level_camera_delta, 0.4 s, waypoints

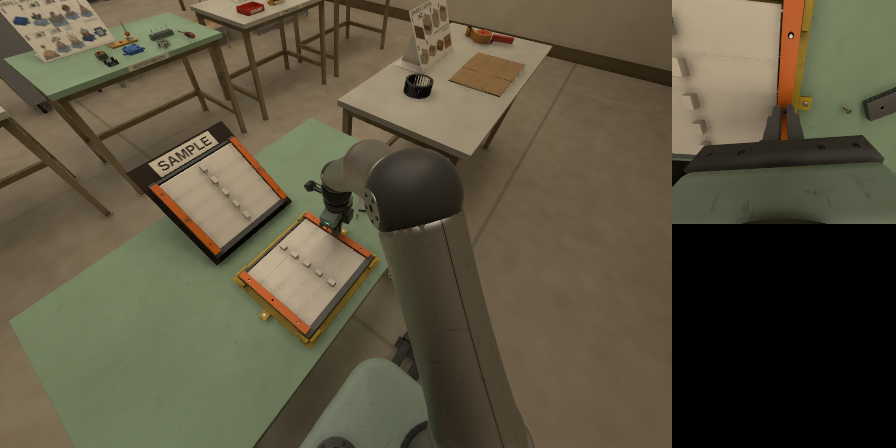R 2 661 458, 0 100 0, 48 0 88, 7. Base. Camera 712, 0 81 59, 100 0 0

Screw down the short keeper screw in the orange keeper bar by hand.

R500500500500565499493
